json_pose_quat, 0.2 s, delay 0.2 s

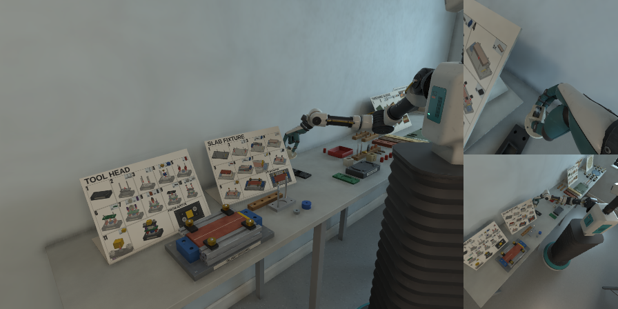R 499 -523 121, 17 29 -94, 87 -50 0, 28, tips 14 24 124, 24 67 125, 6 67 125, -10 43 56, -22 41 51. Base. Camera 587 1020 664, 14 -93 -35, -99 -13 -4
{"arm": {"position": [0.499, -0.523, 0.121], "rotation": [0.086, -0.854, -0.492, -0.148], "gripper": 0.028, "thumb": [0.014, 0.024, 0.124], "index": [0.024, 0.067, 0.125], "middle": [0.006, 0.067, 0.125], "ring": [-0.010, 0.043, 0.056], "little": [-0.022, 0.041, 0.051]}, "base": [0.000, 0.000, 0.000]}

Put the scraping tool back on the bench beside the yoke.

{"arm": {"position": [0.521, -0.541, 0.094], "rotation": [0.108, -0.875, -0.410, -0.235], "gripper": 0.013, "thumb": [0.017, 0.055, 0.113], "index": [0.022, 0.052, 0.120], "middle": [0.006, 0.053, 0.119], "ring": [-0.011, 0.042, 0.056], "little": [-0.021, 0.041, 0.051]}}
